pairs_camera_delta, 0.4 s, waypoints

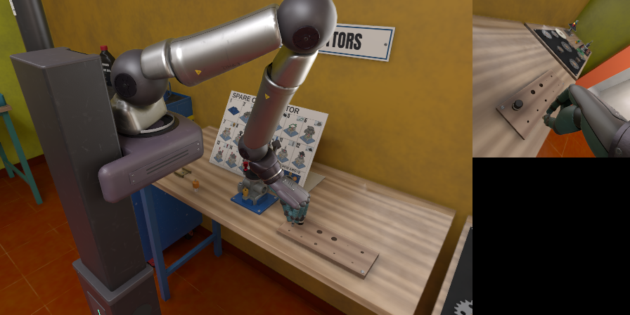R 157 166 883, 3 87 49, 90 19 -39, 0, tips 15 37 124, 16 56 126, 7 44 66, -10 42 58, -22 41 53. Base. Camera 657, -2 -87 -48

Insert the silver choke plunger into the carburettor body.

position x=-102 y=-86 z=+61 rotation rx=+0.4 ry=+24.6 rz=+14.1 thumb thumb_x=+1 thumb_y=+8 thumb_z=-2 index index_x=+1 index_y=-8 index_z=-3 middle middle_x=+0 middle_y=+0 middle_z=+0 ring ring_x=+0 ring_y=-1 ring_z=+1 little little_x=+0 little_y=+0 little_z=+0 | base forward=+0 left=+0 turn_left=+0.0
